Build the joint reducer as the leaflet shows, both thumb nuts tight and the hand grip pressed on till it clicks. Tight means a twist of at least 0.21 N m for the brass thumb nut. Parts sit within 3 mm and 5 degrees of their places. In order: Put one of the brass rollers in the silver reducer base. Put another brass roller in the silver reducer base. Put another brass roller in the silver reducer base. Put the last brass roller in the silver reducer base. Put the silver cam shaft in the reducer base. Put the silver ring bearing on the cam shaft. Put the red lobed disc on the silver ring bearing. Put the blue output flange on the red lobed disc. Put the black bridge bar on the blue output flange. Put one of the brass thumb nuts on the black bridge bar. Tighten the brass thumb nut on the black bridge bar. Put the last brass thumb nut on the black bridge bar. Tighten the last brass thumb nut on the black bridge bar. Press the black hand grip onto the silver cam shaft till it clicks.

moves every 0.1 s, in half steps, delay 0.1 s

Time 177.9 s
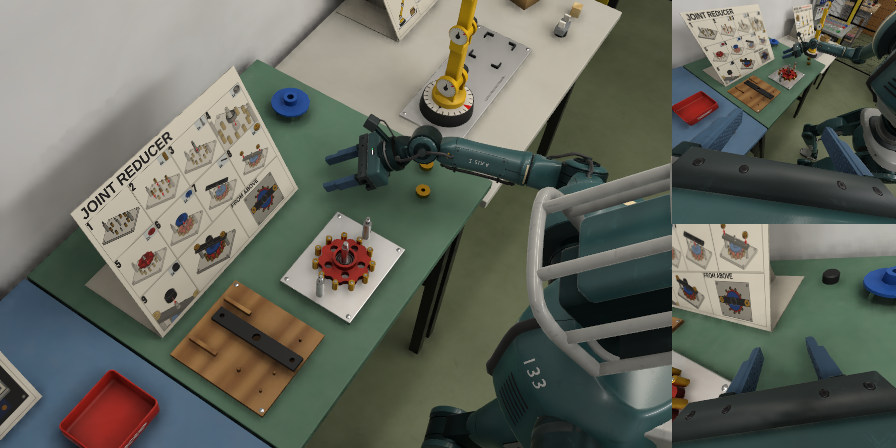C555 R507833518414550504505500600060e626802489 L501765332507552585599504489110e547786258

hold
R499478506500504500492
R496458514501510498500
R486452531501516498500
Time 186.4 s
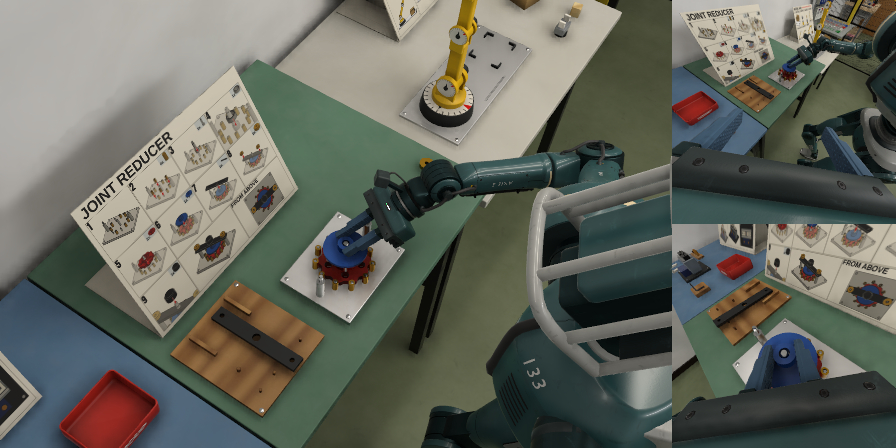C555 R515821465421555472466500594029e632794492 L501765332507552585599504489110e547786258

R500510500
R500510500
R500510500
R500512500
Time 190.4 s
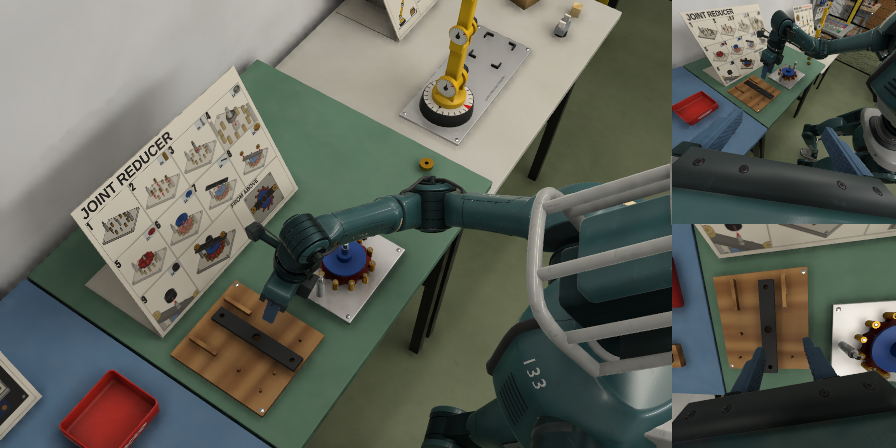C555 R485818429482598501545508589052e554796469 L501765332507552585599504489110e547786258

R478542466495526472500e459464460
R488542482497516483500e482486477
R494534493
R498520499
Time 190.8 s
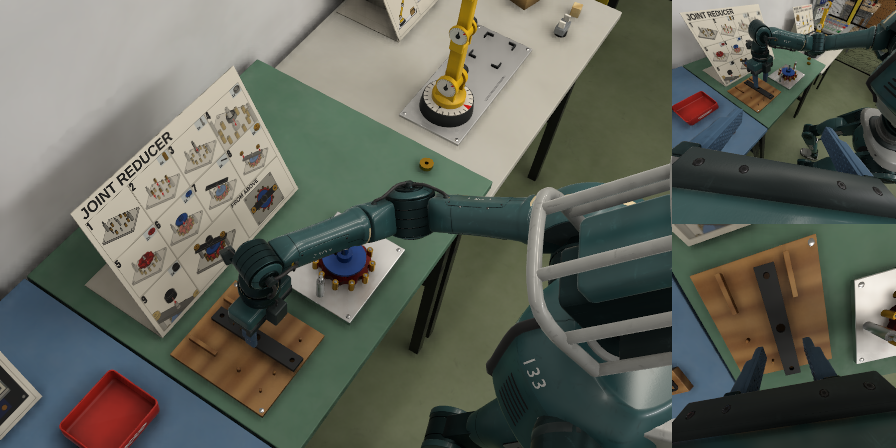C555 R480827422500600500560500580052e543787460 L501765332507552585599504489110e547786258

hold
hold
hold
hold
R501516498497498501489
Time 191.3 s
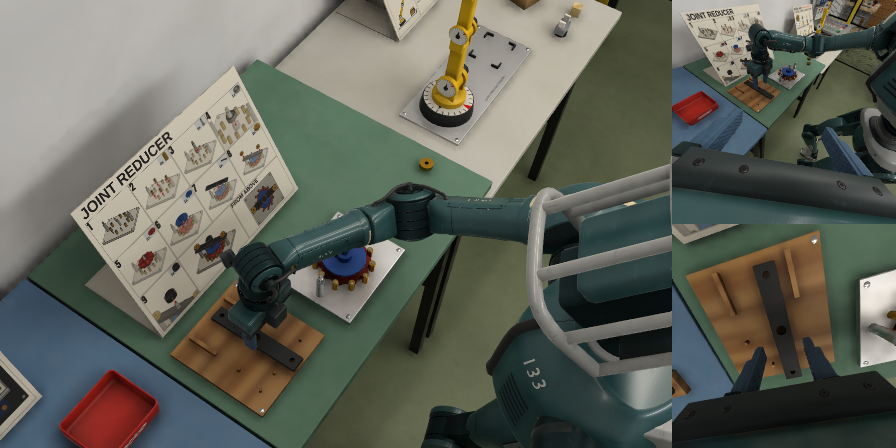C555 R480828422500600500559500580052e544788460 L501765332507552585599504489110e547786258

R501532498
R503540499500498500500
R501538498
R500526500
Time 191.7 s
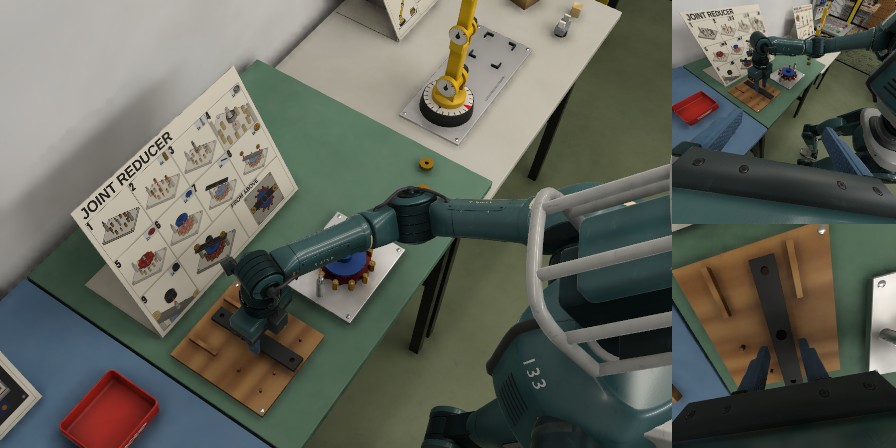C555 R481835422500600499558501581041e545790460 L501765332507552585599504489110e547786258

R500510500
R500502500
R500500500500500500460
hold
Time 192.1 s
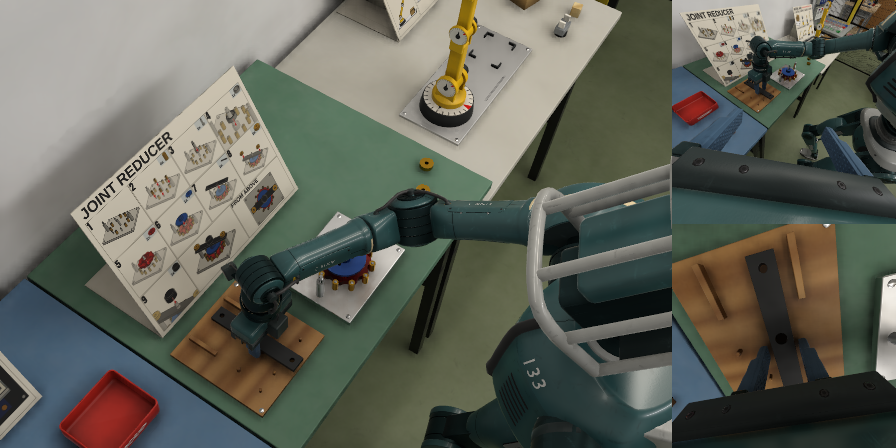C555 R480837422499600499558501581040e545792459 L501765332507552585599504489110e547786258

hold
hold
hold
hold
R503474503500492500500
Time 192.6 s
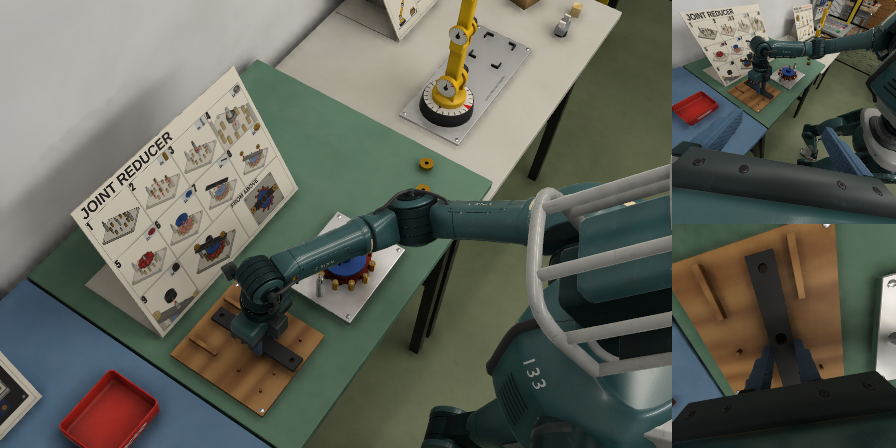C555 R480837422500600499558501581029e545792459 L501765332507552585599504489110e547786258

R506448507500484500500
R513440519500470500500
R524444530498456499500
R533454543498448499500e518462563
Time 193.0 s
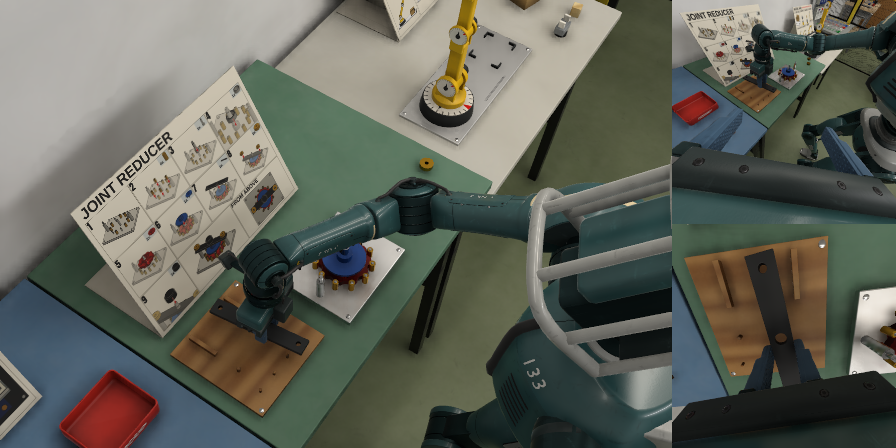C555 R483827425499600499543501590029e545788463 L501765332507552585599504489110e547786258

R541468551500448500500e526454575
R545478557501448498500e535466570
R547484558499448497500
R545484557499450497500
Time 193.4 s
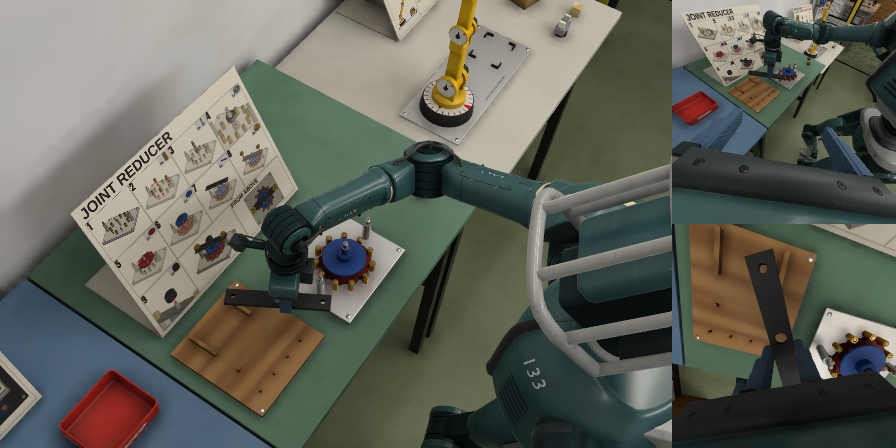C555 R492820436500600499504501600029e551780478 L501765332507552585599504489110e547786258

R547484558499450497500
R547484558500448500500
R547484558500448500500
R545484557499448497500
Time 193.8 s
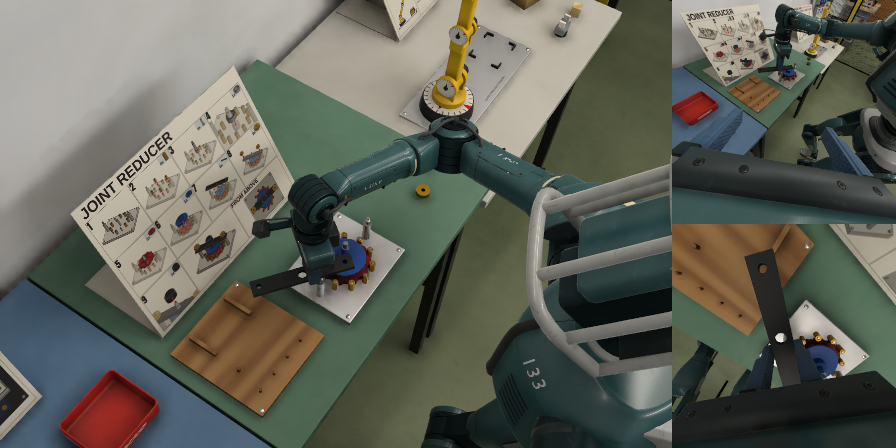C555 R502817449500600499465501594029e562777489 L501765332507552585599504489110e547786258

R544484559499448497500
R544486559500448500500
R545490557500450500500
R541502551499456497500
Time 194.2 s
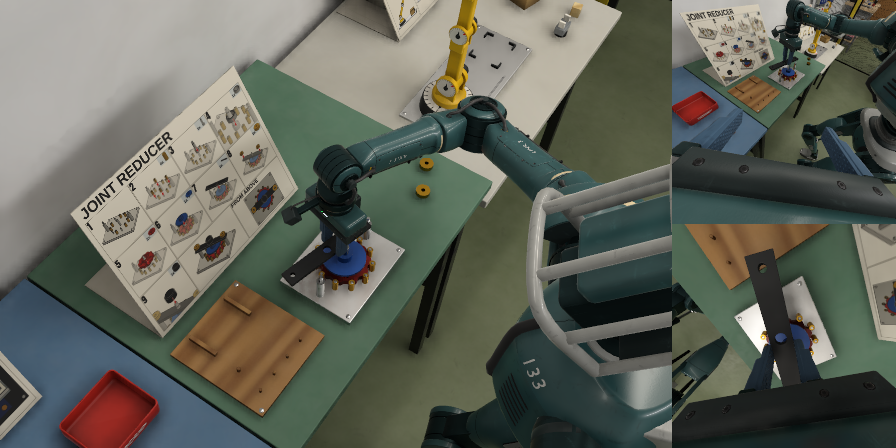C555 R512813462501600499432501573029e574773498 L501765332507552585599504489110e547786258

R534514541499464497500
R521526527500478500500
R510530513
R503520503
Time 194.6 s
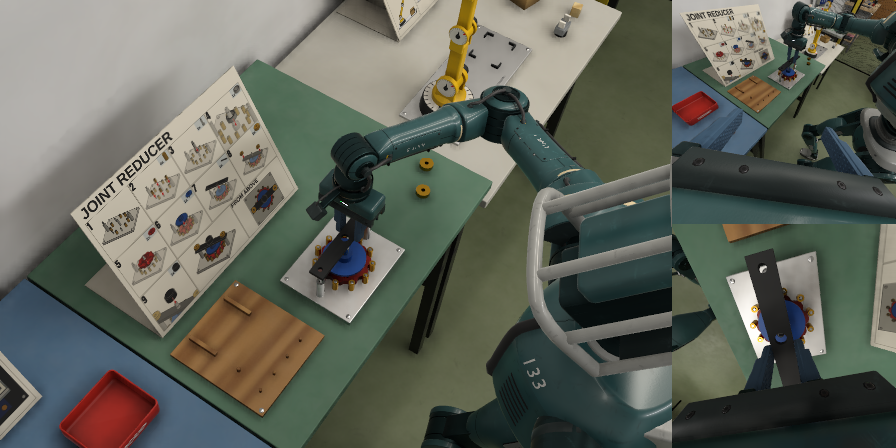C555 R519817469501600499417502556029e584771503 L501765332507552585599504489110e547786258

R500506500500500500500
hold
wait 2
R501500498493500506500
R501502498488502512500
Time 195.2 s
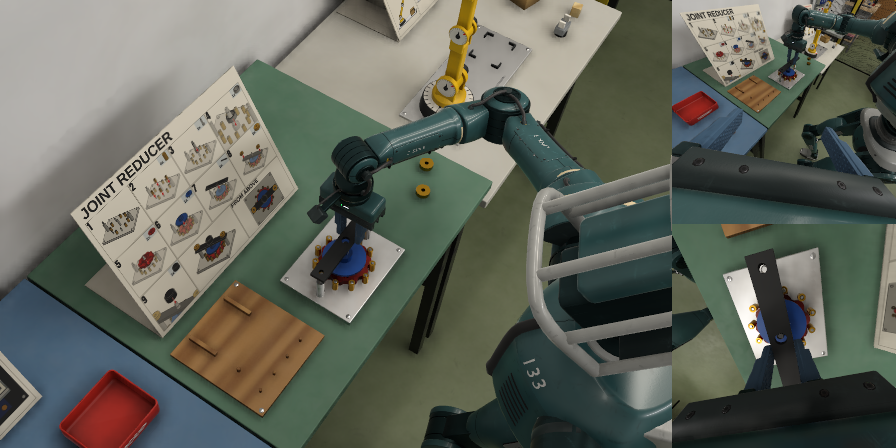C555 R519819469501600499417502556029e585772503 L501765332507552585599504489110e547786258

R503502499490502509500
hold
hold
hold
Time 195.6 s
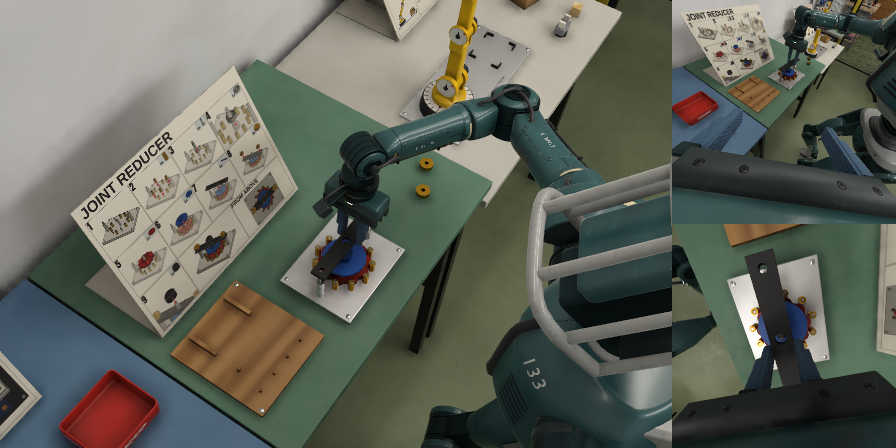C555 R519819469496600493417501556029e589772504 L501765332507552585599504489110e547786258

hold
R500502500
R498506499
R498508499
R500510500
R500510500
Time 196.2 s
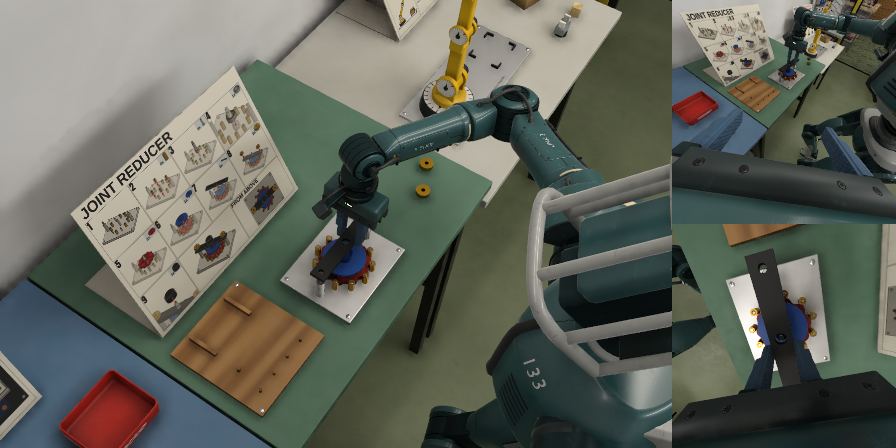C555 R519820469496600493417501556029e589772504 L501765332507552585599504489110e547786258

R500510500
R500508500
R500506500499500502500
R500504500
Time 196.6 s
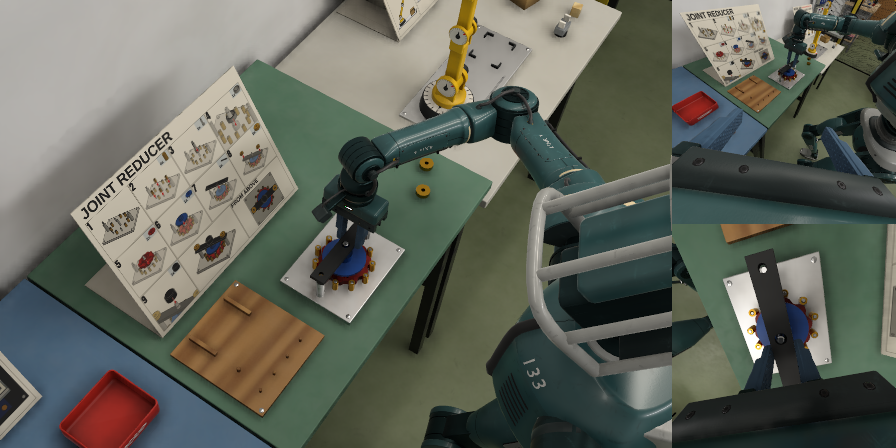C555 R519823469496600493417501556029e589773504 L501765332507552585599504489110e547786258

R500504500
R500506500
R500508500
R500508500
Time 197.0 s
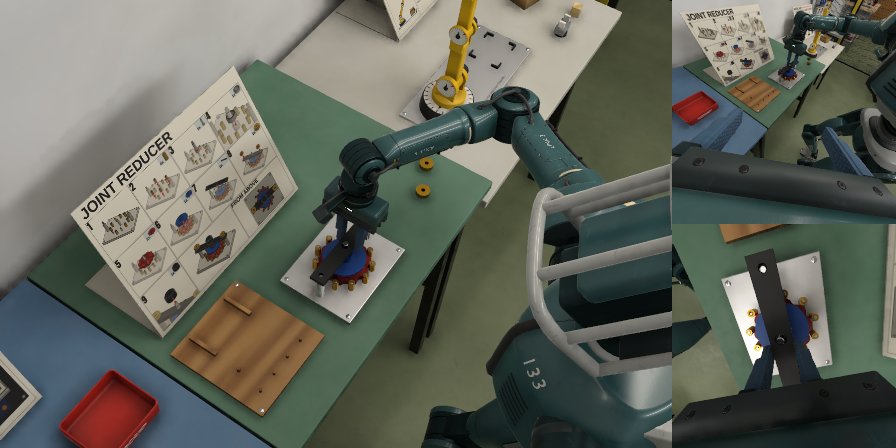C555 R519824469495600493417500556029e589773504 L501765332507552585599504489110e547786258

R500508500
R500508500
R500508500
R500508500
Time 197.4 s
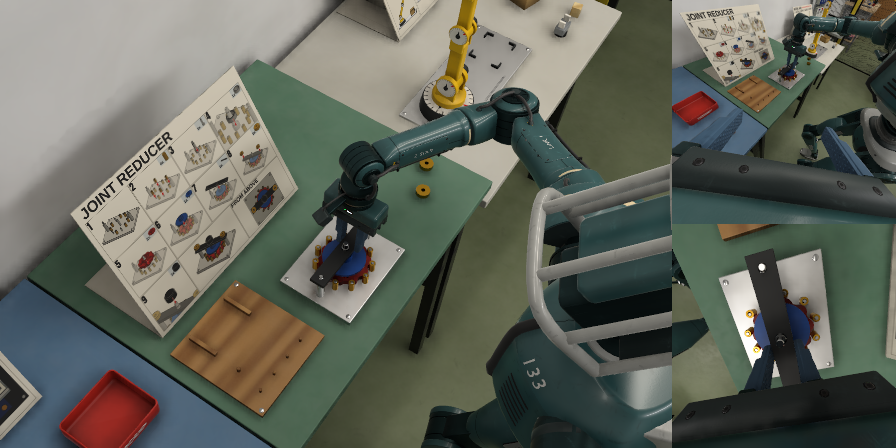C555 R519826469495600493417500556029e589773504 L501765332507552585599504489110e547786258

R500508500
R500498500
hold
hold
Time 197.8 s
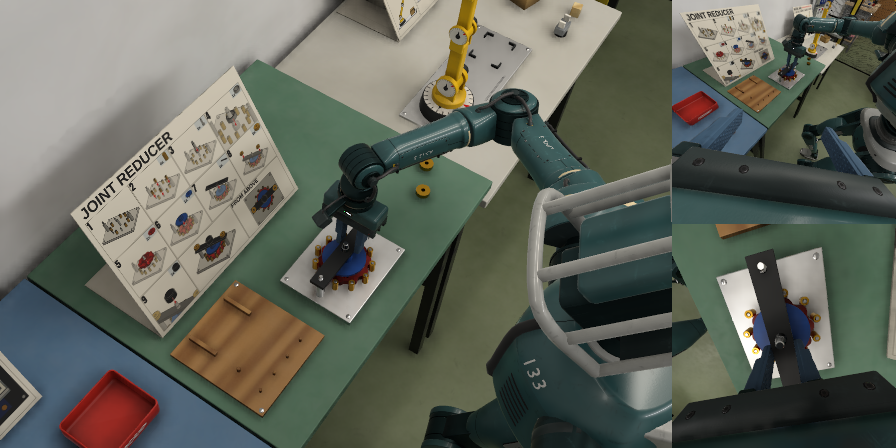C555 R519826469496600493417500556029e589774504 L501765332507552585599504489110e547786258

R500500500
hold
R500500500
R500500500500500500515
R500500500500500500508
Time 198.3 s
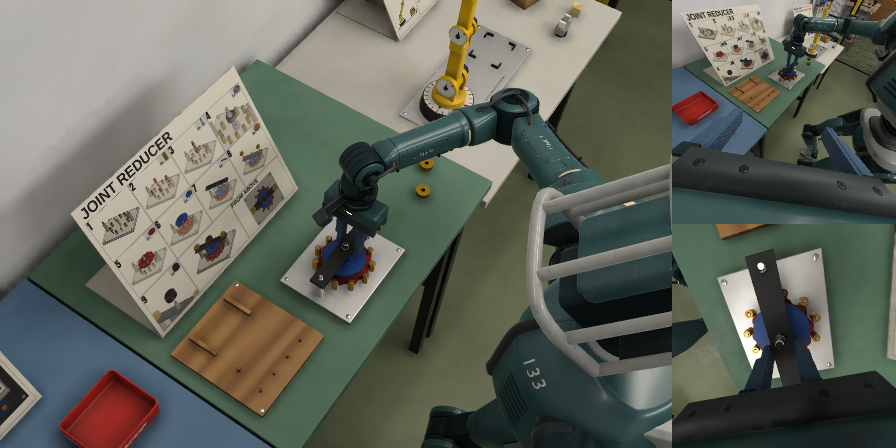C555 R519826469495600493417500556029e590774504 L501765332507552585599504489110e547786258

hold
hold
hold
hold
hold
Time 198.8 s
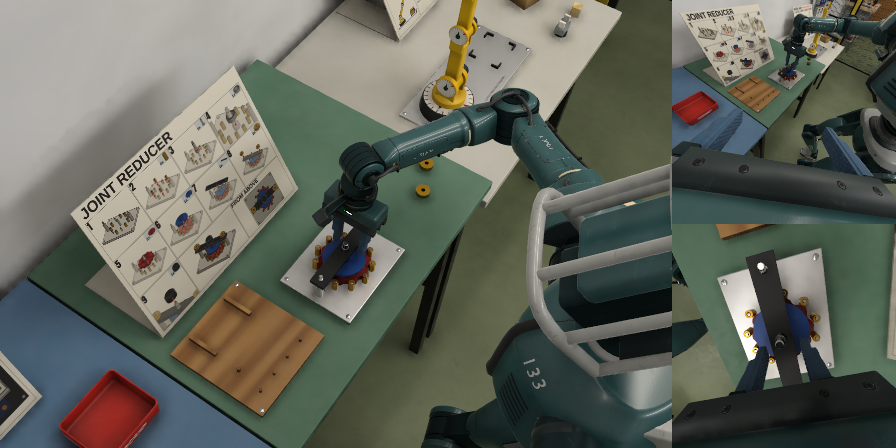C555 R519826469495600493417500556044e590774504 L501765332507552585599504489110e547786258

hold
hold
hold
R500490500499502502500
R498474499494506508500
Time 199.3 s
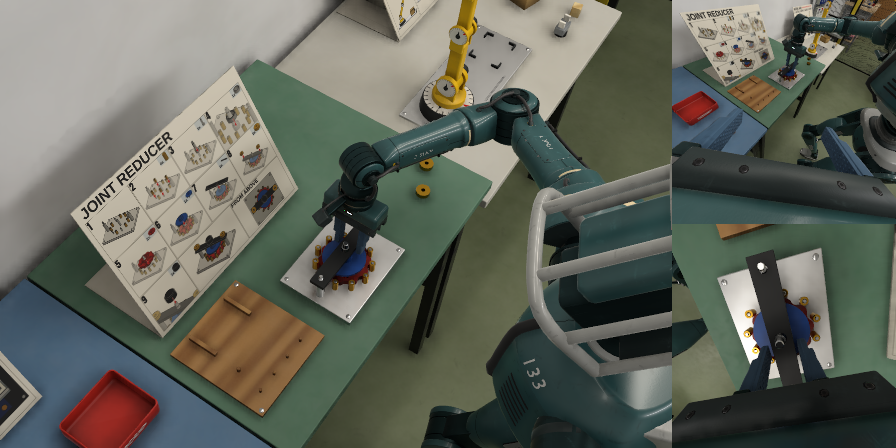C555 R519826469495600493417500556037e590774504 L501765332507552585599504489110e547786258

R496466498487516518500
R496470498479528528500
R496474500474534534500
R497474503470534537500
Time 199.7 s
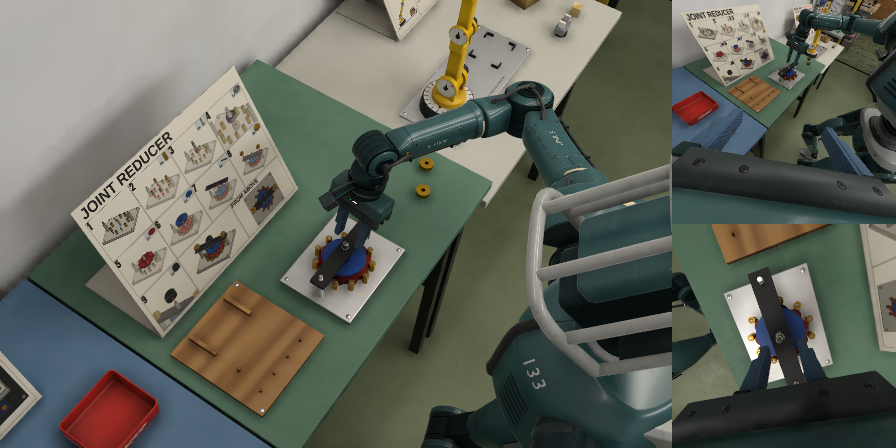C555 R518820469481597485425495566037e597770506 L501765332507552585599504489110e547786258

R498476504471534540500
R501476507471534540500
R502476510472534538500
R503478512472536538500
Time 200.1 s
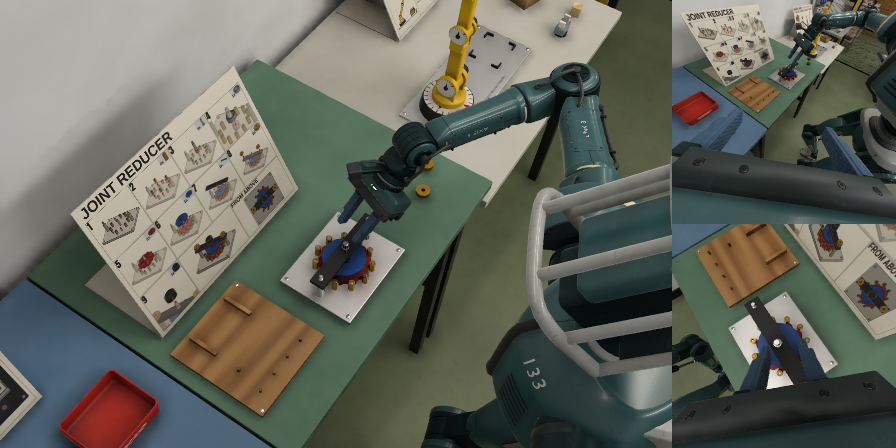C555 R518815470449582475447493585037e616759508 L501765332507552585599504489110e547786258

R503484512474532534500
R505494513480522526500
R505500509488512517500
R502502501494506508500
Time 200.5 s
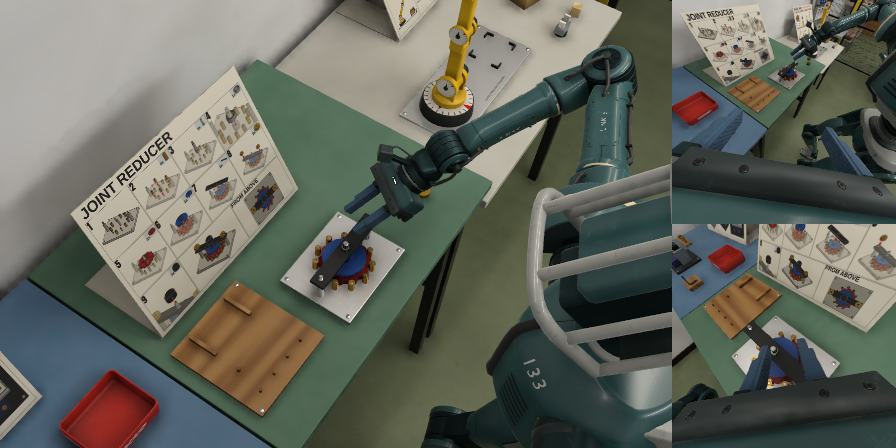C555 R519811473425562476469499595037e626749506 L501765332507552585599504489110e547786258

hold
hold
hold
B500499500
B499496500
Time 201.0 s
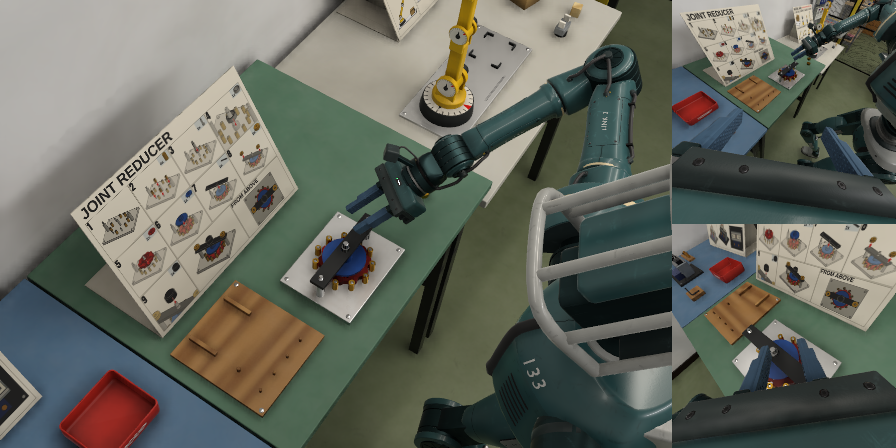C555 R519812473422559477471500596037e627748506 L501765332507552585599504489110e547786258

B499491500
B498486500
B498481501
B497477501
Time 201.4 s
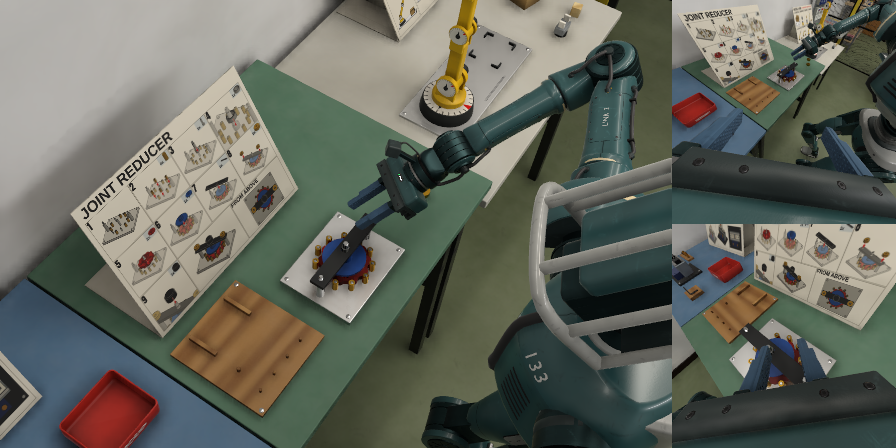C555 R520811476423559477471500596037e628748509 L503765335507552585599504489110e548786261

B497474501
B496471500
B496468500
B496466501
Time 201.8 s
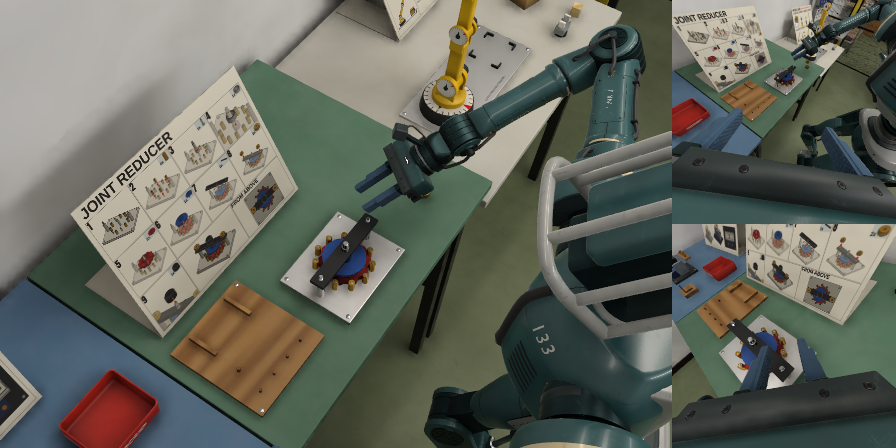C555 R524811487423559477471500596037e632748520 L507765345507552585599504489110e552786272

B496465501
B495464501
B495463501
B495463501
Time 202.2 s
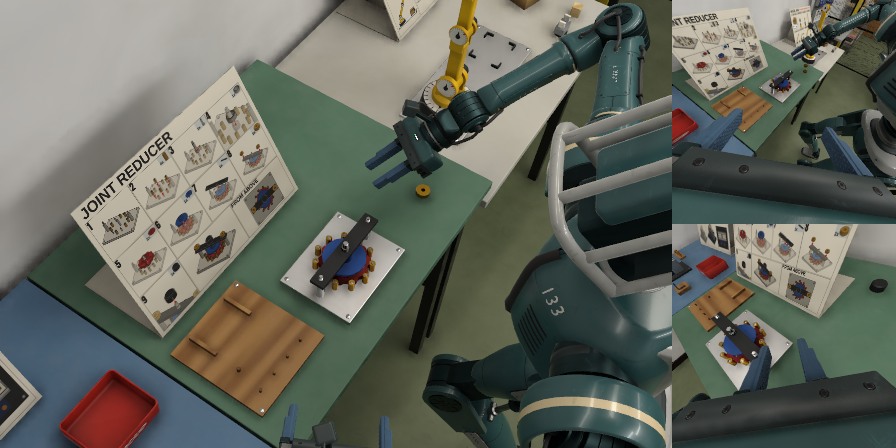C555 R529812501423559476471500596037e637748535 L512765360507552585599504490110e558786286

B496465501
B496466501
B496468500
B496471500
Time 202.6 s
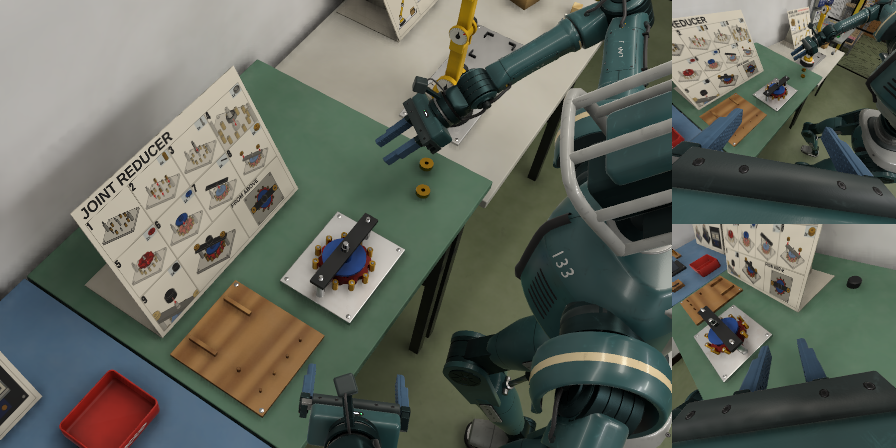C555 R534812516423559476471500596037e642748550 L518765374507552585599504490110e564786301

B497474501
B497478501
B498482500
B498486500
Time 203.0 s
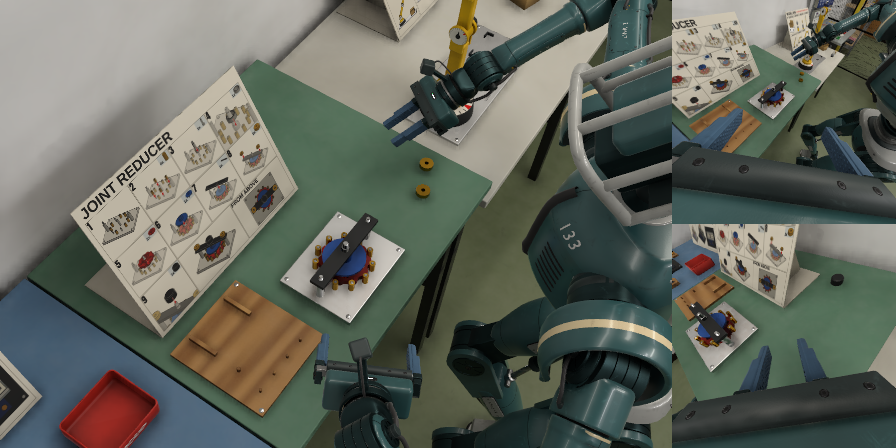C555 R538812527423559476470500596037e646748561 L522765386506552585599504490110e568786312

B499490500
hold
hold
hold
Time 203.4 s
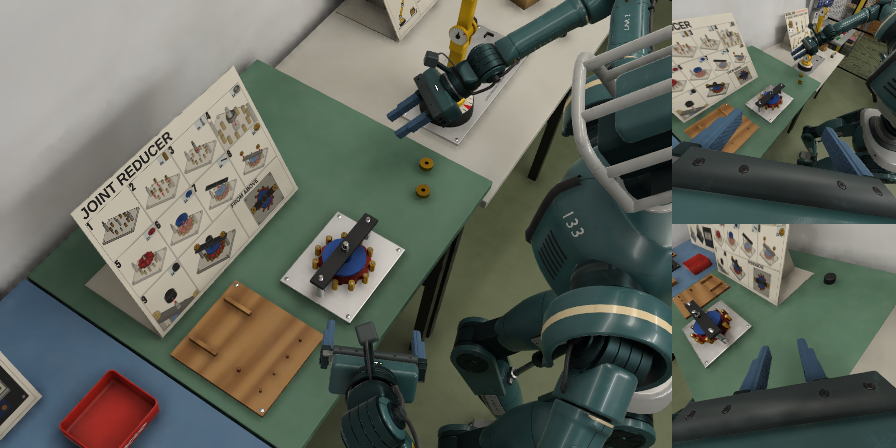C555 R540812531423559476470500596037e647748565 L524765390506552585599504490110e569786316

hold
hold
R500478500
R500456500500500500503
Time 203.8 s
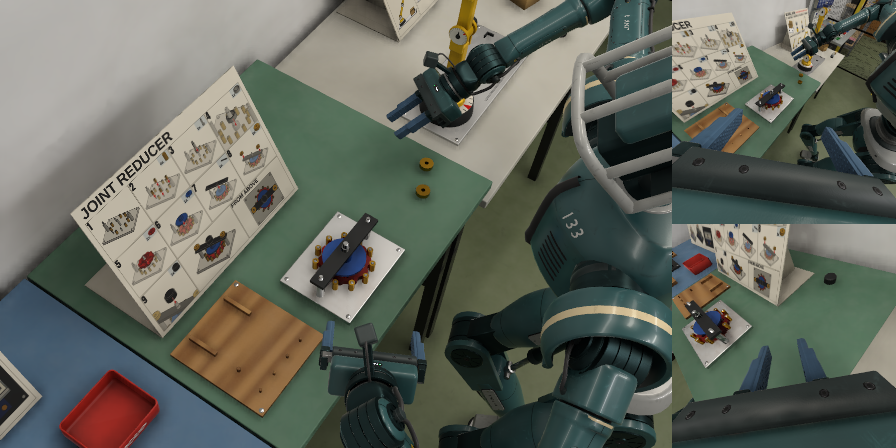C555 R540812531423559476471500596037e647748565 L523765390506552585599504490110e569786316

R499448502
R500452500
R500464500
R498478499
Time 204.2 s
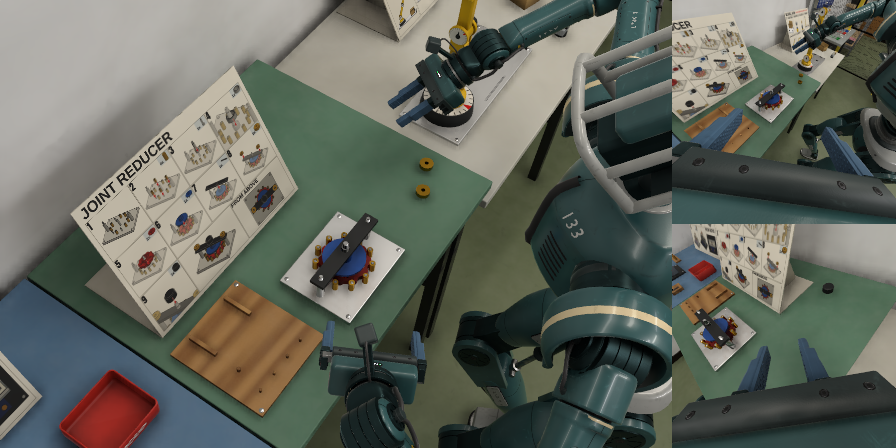C555 R540801531423559476471500596040e650744564 L523765390507552585599504490110e569786316

hold
R500498500
hold
hold
hold
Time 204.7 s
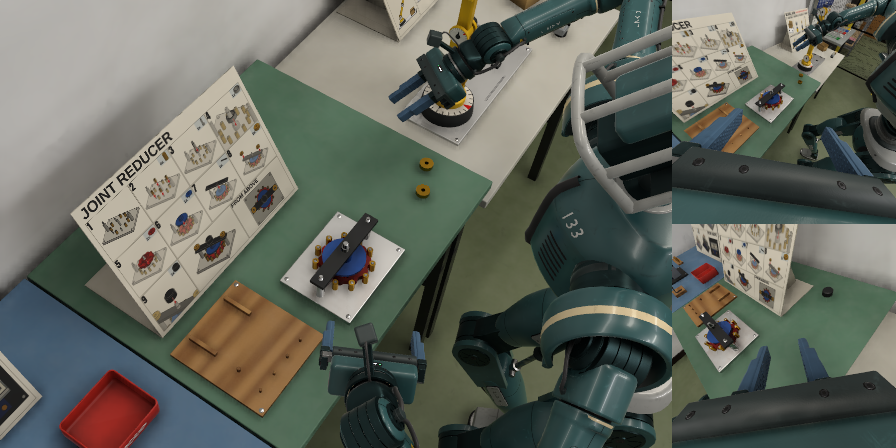C555 R540798531423559476470500596040e651743563 L523765390507552585599504490110e569786316

R499500497
R497502492501496498500
R497502483501494498500
R496504474501492498500
R497504463502488496500e480510506
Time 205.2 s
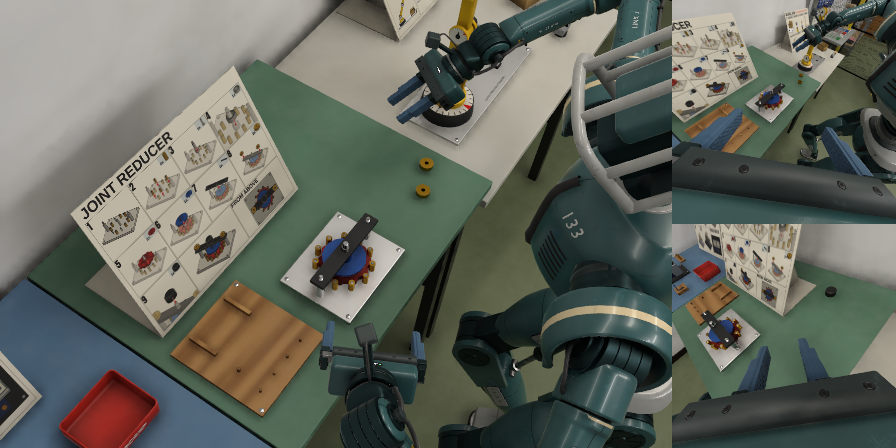C555 R539799529424559474468500595040e650744564 L523765390507552585599504490110e569786316

R495504456502484496500e477514507
R496504450502482496500e473522508
R497502446501482498500e475526507
R501502444501482498500e476534505
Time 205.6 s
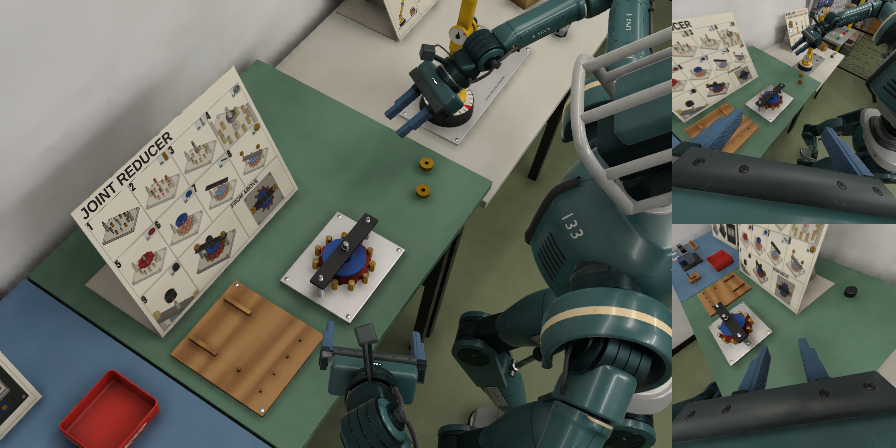C555 R538800520429562467458500591040e645748565 L523765390507552585599504490110e569786316

R504502443501480498500
R506498448498480499500
R510496452498482499500e487550501 Le500500500
R512494457498484499500e493558497
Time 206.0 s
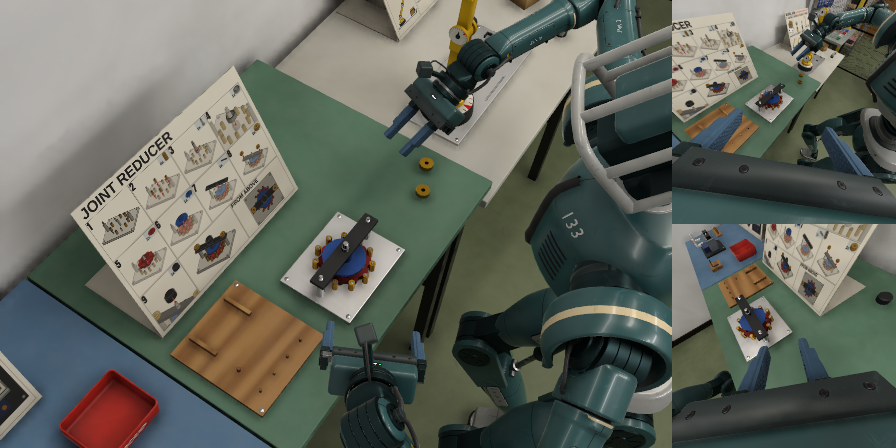C555 R539800508435563457445500584040e640756567 L523765390507552585599504490110e569786316

R517494466498488499500e501562492
R517492477497490501500e509554491
R518494488497492501500e515554487
R521494498500494500500e523554484
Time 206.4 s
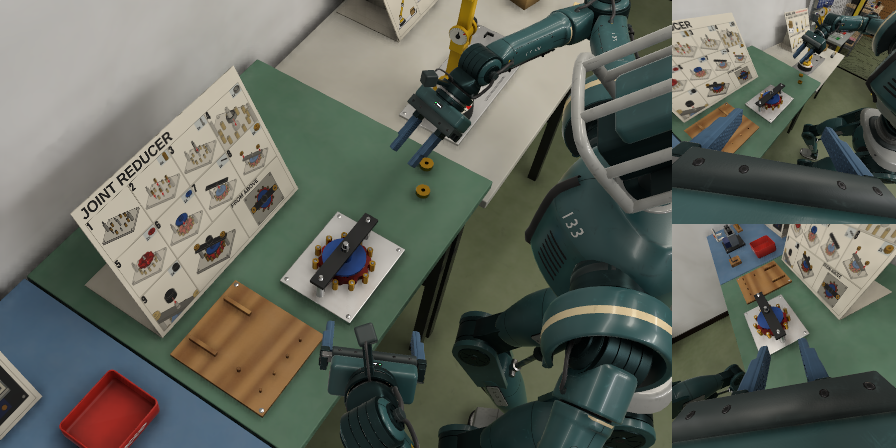C555 R542799500440562450437501578040e640768565 L523765390506552585599504490110e569786316

R524496506e528548482
R525500513e533540480
R526502520501500498500e538536479
R526502525503502497500e533528480
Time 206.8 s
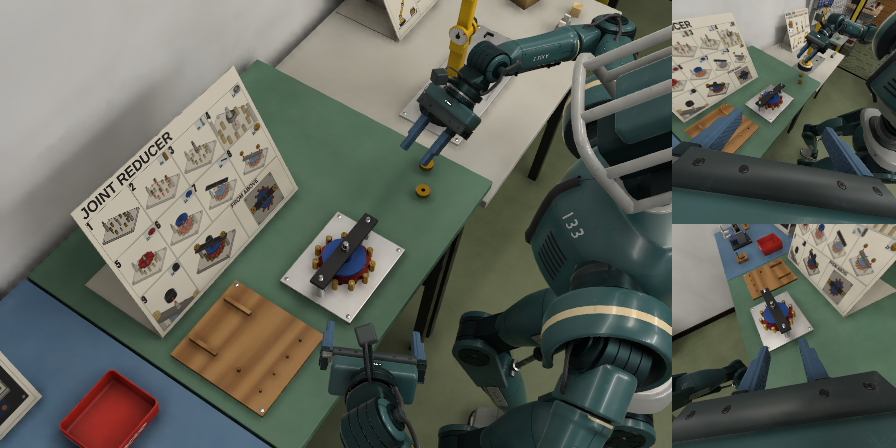C555 R547798501441562448435501576040e646779561 L523765390507552585599504490110e569786316

R526504525503504497500e535522480
R524506524503504497500e532516481
R523506523503504497500e531512483
R520504520503504497500e525508487
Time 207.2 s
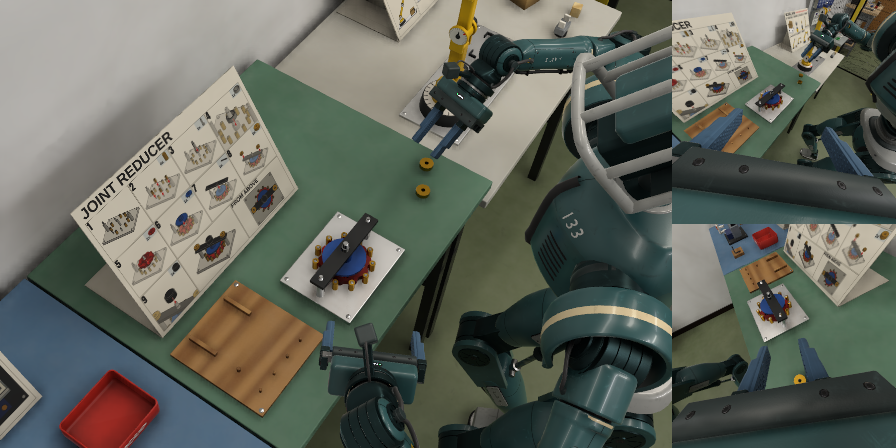C555 R553799506441564451436501577040e654785556 L523765390507552585599504490110e569786316

R517504516503502497500e517504490
R510504511503502497500
R507502505
hold
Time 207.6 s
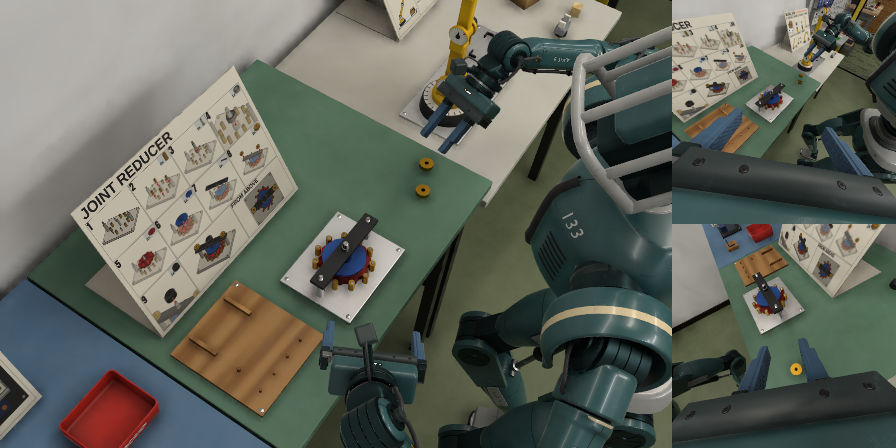C555 R557800510441567454438500579040e659786554 L523765390507552585599504490110e569786316

R500500500
hold
hold
R500504500
R498512499499500502500
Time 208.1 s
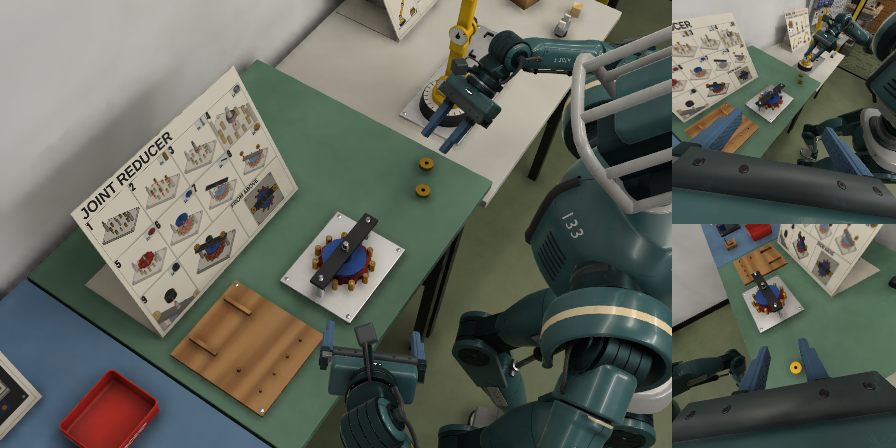C555 R557800510442567454438500579040e659786554 L523765390507552585599504490110e569786316

R498536499
R500558500499500502511
R498574499497500503500
R498582499496500505500
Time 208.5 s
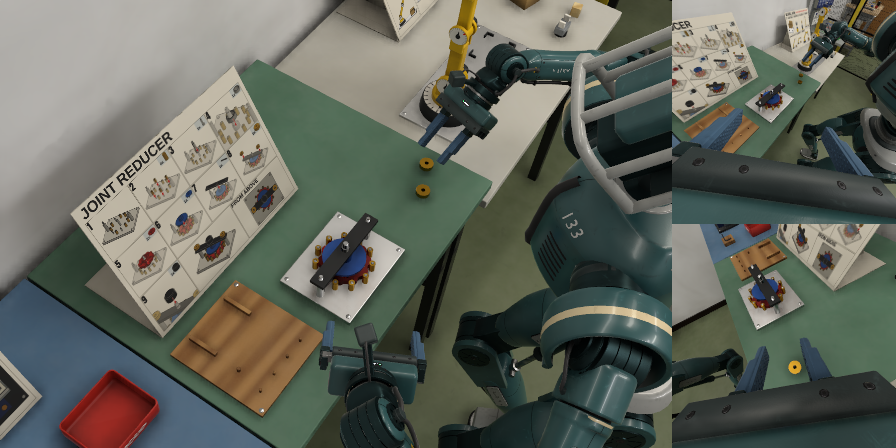C555 R557809510441566454438500579049e661789551 L523765390507552585599504490110e569786316

R500574500
R500560500499500502500
R500546500499500502500
R500532500499500502500e504502495
